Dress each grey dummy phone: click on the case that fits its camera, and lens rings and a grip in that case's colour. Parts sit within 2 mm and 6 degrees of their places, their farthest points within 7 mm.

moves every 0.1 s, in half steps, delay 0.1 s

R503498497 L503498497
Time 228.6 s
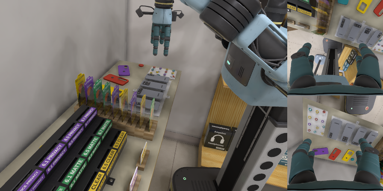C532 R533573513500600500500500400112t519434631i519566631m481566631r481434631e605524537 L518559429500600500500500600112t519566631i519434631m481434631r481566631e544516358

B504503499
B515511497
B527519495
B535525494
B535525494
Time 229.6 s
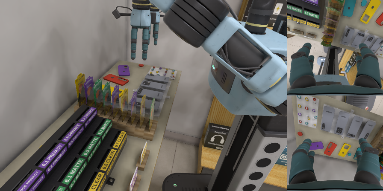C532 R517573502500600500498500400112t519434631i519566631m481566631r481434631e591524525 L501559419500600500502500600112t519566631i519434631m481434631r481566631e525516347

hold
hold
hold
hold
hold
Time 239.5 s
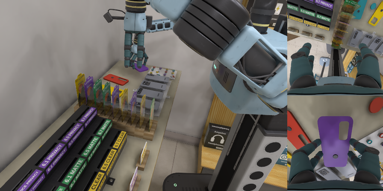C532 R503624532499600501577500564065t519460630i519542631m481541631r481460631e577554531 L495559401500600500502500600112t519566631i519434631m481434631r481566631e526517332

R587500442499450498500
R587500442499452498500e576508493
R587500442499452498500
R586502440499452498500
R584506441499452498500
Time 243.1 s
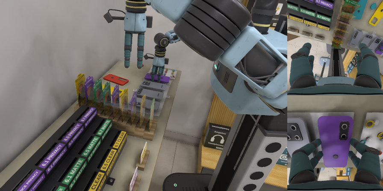C532 R531633513500600500529500596065t519461630i519542631m481542631r481460631e603555529 L495559400500600500502500600112t519566631i519434631m481434631r481566631e526517332

hold
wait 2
R503498497t500514498i500477497m500477497r500522497
R503496497t500499500i500499500m500499500r500499500
R500478497t500498500i500502500m500502500r500498500
R494458492t500496500i500504500m500504500r500496500
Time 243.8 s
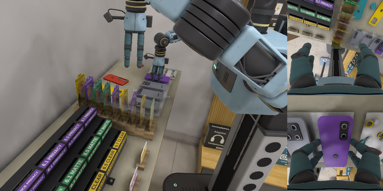C532 R531632513500600500529500596068t519459630i519543631m481543631r481459631e603555529 L495558401500600500502500600112t519566631i519434631m481434631r481566631e526517332

R461446476500502500500t500492500i500507500m500507500r500493500
R427450457500504500500i500505500m500505500
R395466442500506500500t500496501i500503500m500503500
R378482434500506500500r500498500
R370490427500506500500
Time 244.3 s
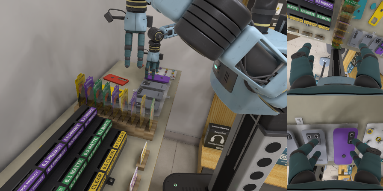C532 R520624507500600500531500595081t519451631i519549631m481549631r481452631e594555531 L495558401500600500502500600112t519566631i519434631m481434631r481566631e526517332

R367494424500506500500
R367496424500506503500e344492468
R367498424500508503500e350492454
R367500424e357492441
R367504424500506503500e365496428
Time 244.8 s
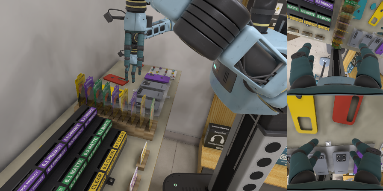C532 R493624493501600500536500593081t519452631i519549631m481549631r481452631e563553527 L495558401500600500502500600112t519566631i519434631m481434631r481566631e526517332

R374518429500506503500
R386534434501506504500
R417550452501506504500
R450556469
R477544485
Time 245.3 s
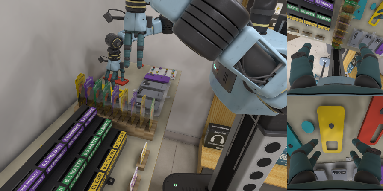C532 R471629480501600500539500592081t519452631i519549631m481549631r481452631e539554513 L495559400500600500502500600112t519566631i519434631m481434631r481566631e526517332

hold
hold
hold
hold
hold
R501508502t500499500i500501500m500501500r500499500
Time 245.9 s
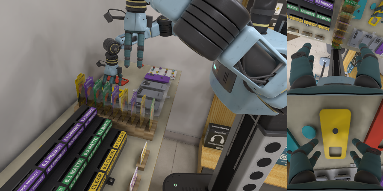C532 R468634479500600500540500592081t519452631i519549631m481549631r481452631e536557510 L495558401500600500502500600112t519566631i519434631m481434631r481566631e526517332

R501516502
R501522502
R502524499500502500500
R502520499
hold
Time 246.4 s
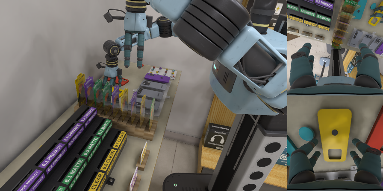C532 R468636480500600500540500592082t519451631i519549631m481549631r481451631e536558509 L495558401500600500502500600112t519566631i519434631m481434631r481566631e526517332

R503506497
hold
hold
hold
R502500499t500504500i500495500m500495500r500505500
hold
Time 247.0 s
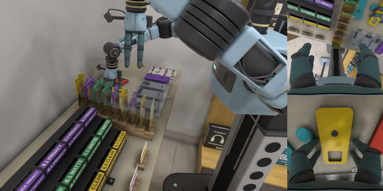C532 R468639480500600500541500591082t519451631i519549631m481549631r481451631e535559509 L495558401500600500502500600112t519566631i519434631m481434631r481566631e526517332

R502500499t500504500i500495500r500505500
Rt500504500i500495500m500495500r500505500
Rt500504500i500495500m500495500r500505500
Rt500504500i500495500r500505500
Rt500499500i500499500m500499500r500501500
Rt500509499i500485499m500485499r500515499
Rt500520498i500469495m500469495r500531495
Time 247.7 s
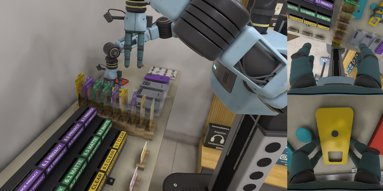C532 R468639480500600500541500591070t519457631i519543631m481543631r481457631e535559509 L495558401500600500502500600112t519566631i519434631m481434631r481566631e526517332

Rt500529495i500457489m500457489r500543489
Rt500527495
hold
R502496499i500458488r500541488
R503480497500506500500
R503460497500518500500
R510440497500546500500
R519430494500576500500
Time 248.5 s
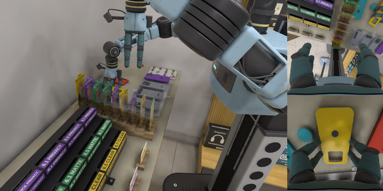C532 R468638480500600500542500591065t519460631i519541631m481541631r481460631e536558509 L495559401500600500502500600112t519566631i519434631m481434631r481566631e526517332

R534434497500598500500
R548446498500608500500e532472531 Le498502501
R561462503502612499500
R569474507500612497500
R572484510500614497500
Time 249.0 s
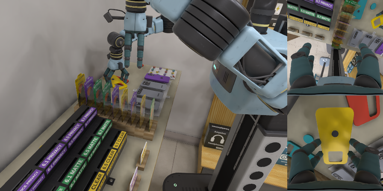C532 R475625479499600500588501548065t519460631i519541631m481541631r481460631e541553515 L495559401500600500502500600112t519566631i519434631m481434631r481566631e526517332

R574492510499614498500
R574496513500614500500
R575498514500614500500
R575500517499614498500
R577500519499614498500
